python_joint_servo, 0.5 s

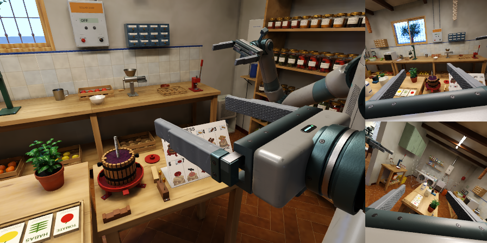R joints 43 32 0 126 -88 71 -28, 558 -139 1438, 39 92 -7, 87 -34 35, 128. L joints 14 38 76 142 -79 98 6, 368 456 1411, 92 -38 -7, -37 -93 5, 128. Torso joints 882. Base. Camera 238 718 1528, 48 -78 -40, -85 -53 -1
right.servo_j([0.748, 0.554, -0.004, 2.192, -1.532, 1.244, -0.489])
right.gripper.move(0.128)
left.servo_j([0.242, 0.668, 1.321, 2.479, -1.374, 1.714, 0.107])
left.gripper.move(0.128)
torso.move(0.882)
base.move(0.000, 0.000, 0.000)

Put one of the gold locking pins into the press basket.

right.servo_j([0.749, 0.551, -0.007, 2.185, -1.532, 1.245, -0.494])
left.servo_j([0.243, 0.666, 1.313, 2.477, -1.380, 1.713, 0.104])
base.move(0.080, 0.040, -0.092)
